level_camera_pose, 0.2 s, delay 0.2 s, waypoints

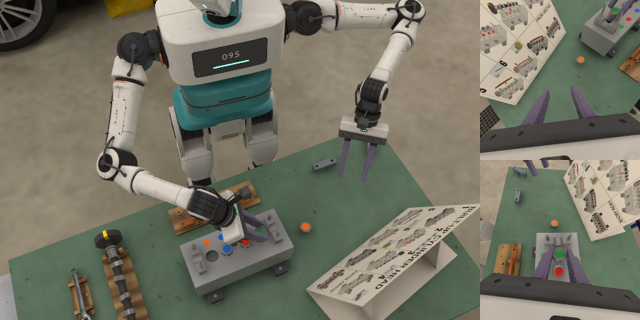R 28 1199 536, 52 84 12, 22 0 -97, 34. L 301 1203 715, -13 87 -48, -97 0 26, 54. Base. Camera 1342, -2 84 54, 100 2 0
R507800384552584512522500403034 L575801429487587452403500526054 B500500500

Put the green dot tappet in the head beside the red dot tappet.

R507800384552584511522499402000
